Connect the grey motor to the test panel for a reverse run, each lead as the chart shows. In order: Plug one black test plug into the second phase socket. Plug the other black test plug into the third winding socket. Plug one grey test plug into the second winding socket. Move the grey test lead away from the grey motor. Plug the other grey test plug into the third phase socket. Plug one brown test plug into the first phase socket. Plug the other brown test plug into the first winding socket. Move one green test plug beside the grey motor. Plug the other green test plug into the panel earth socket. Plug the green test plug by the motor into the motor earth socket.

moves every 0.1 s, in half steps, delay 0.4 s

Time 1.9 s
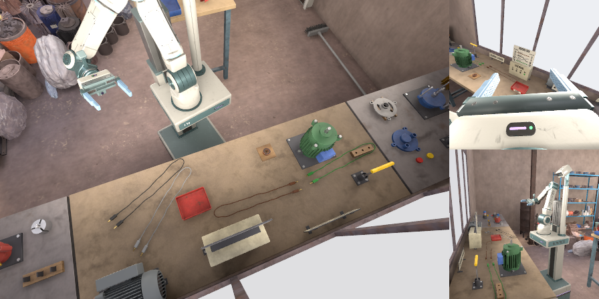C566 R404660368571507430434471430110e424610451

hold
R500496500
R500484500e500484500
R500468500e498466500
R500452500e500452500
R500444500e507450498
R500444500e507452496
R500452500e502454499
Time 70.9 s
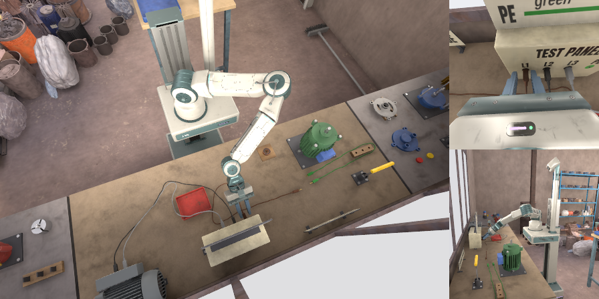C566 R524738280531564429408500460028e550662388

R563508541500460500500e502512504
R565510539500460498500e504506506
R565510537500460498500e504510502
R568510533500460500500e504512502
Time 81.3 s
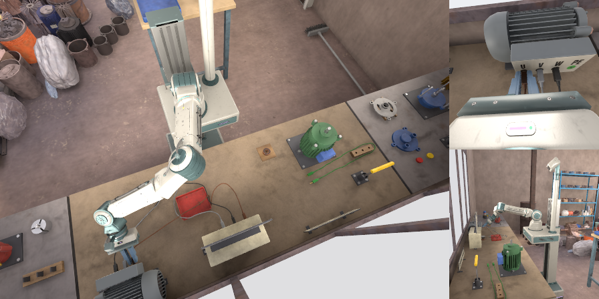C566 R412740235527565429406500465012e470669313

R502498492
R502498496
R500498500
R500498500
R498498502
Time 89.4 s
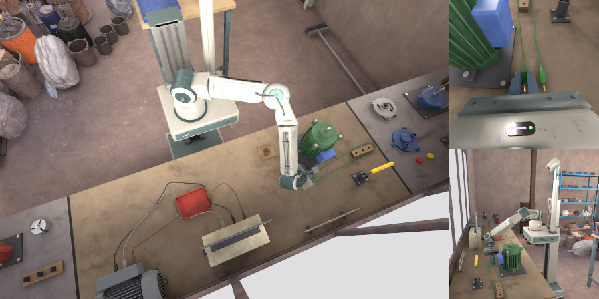C566 R611755332570563535545500411012e551670383

R512446496500502500500e498474510
R520424494500504500500e494458514
R528410492500506500500e492452516
R536402491500508500500e488448516
R542398493500510500500e488450518
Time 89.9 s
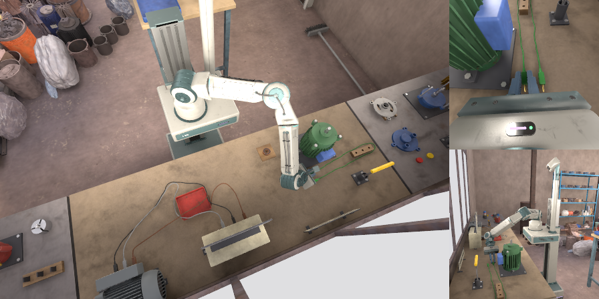C566 R611753332570563535545500411012e550668383

R548396497500510498500e488454520
R550392499500512498500e488456520
R554394501500512500500e488462518
R556392505500512500500e488464516
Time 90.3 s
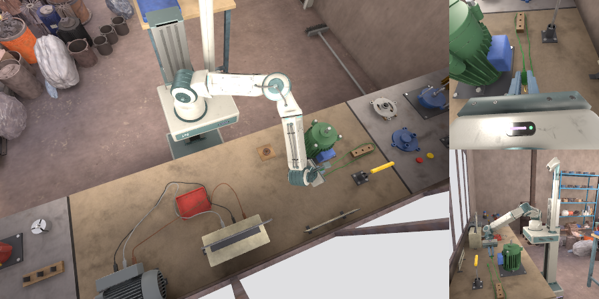C566 R616736330571563532541500409012e549659386

R558392505500512500500e490470512
R558392507500512498500e490474510
R556394511500512498500e492478508
R552396511500512498500e492482504
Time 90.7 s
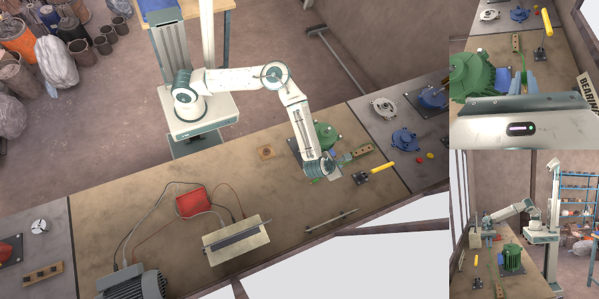C566 R626715330573563527534500406012e546650390

R540398507500512500500e490482500
R524404502500510500500e488480496
R510422500500508498500e490480498
R504444500500504498500
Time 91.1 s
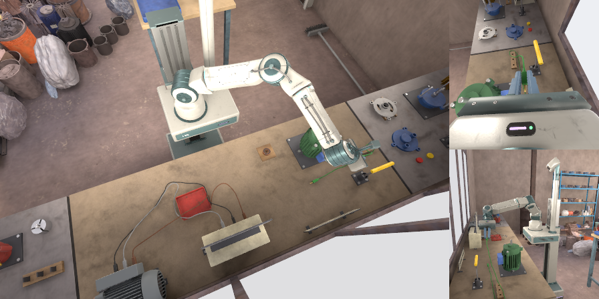C566 R638693331575563520526500404012e544645392

R502470500
hold
hold
hold
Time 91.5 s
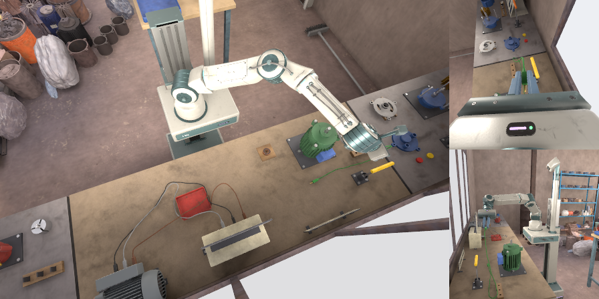C566 R643674332576563515519500402012e542641391

hold
hold
R498498502
hold
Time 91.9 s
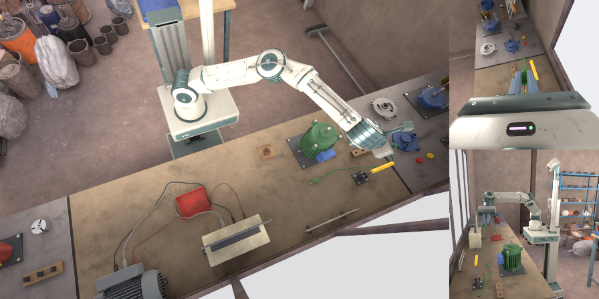C566 R644670332577562515519500402012e542640391

R500498502
hold
hold
hold
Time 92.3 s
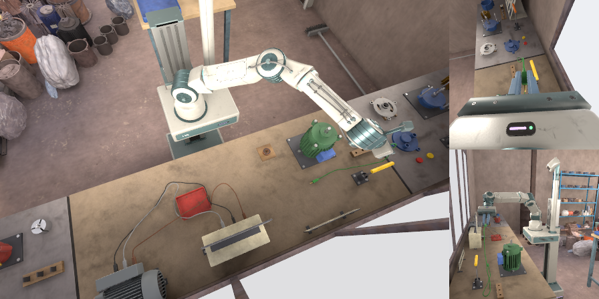C566 R644670332577562515519500402012e542640391

hold
hold
hold
hold
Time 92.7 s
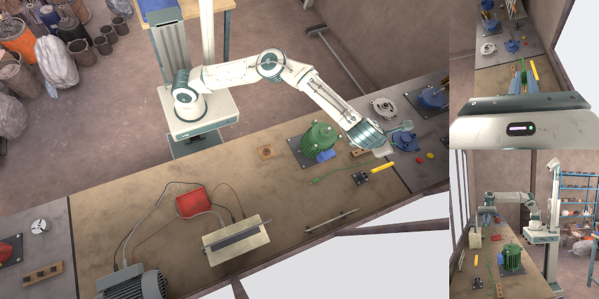C566 R644670332577562515519500402012e542640391

hold
R486498498
R470494494
R440488487
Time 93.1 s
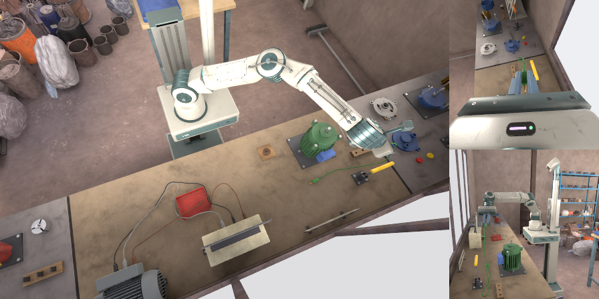C566 R644670332577562515519500402012e542640391

R416484479e474454524
R396480476e470448524
R388480474e464448519
R382482474e460448513
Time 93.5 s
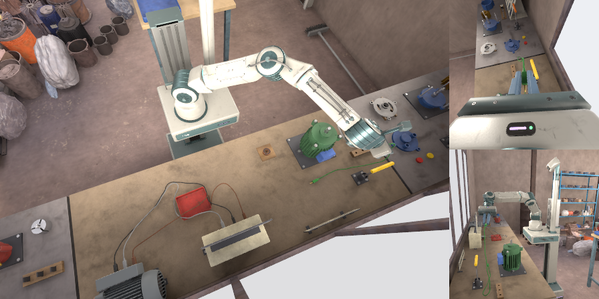C566 R641670332577562515519500402012e541638392

R380486472e460452507
R380492472e460456501
R382502472500500502500e462462497
R382506472e464466491
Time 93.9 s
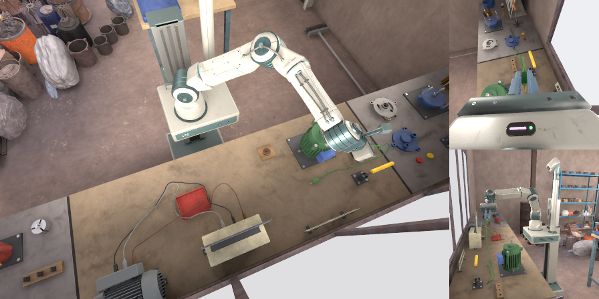C566 R622666328577562514519500402012e535628397

R382508472e466470487
R380510470e468474482
R380512470e468478478
R382510470e468480474
